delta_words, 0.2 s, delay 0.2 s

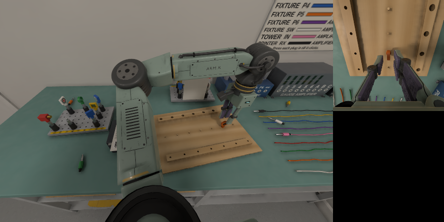R 258 380 346, 0 100 0, -21 0 98, 25. Base. Camera 452, 0 70 71, 100 0 0

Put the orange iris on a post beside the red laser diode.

R down 15 tipaway 0 B500500500
